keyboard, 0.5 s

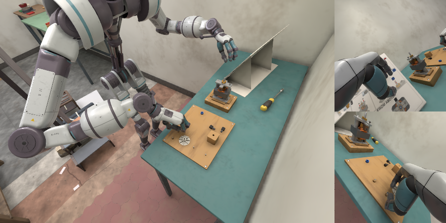R -26 688 460, 13 99 -3, 95 -13 -28, 9, tips 24 37 134, 26 79 135, 9 55 93. L 308 566 871, 22 79 -57, -27 61 74, 40, tips 21 -28 153, 30 -89 155, 6 -89 154. Base. Camera 1524, -9 76 65, 99 12 0

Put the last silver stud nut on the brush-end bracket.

R> f11 q3
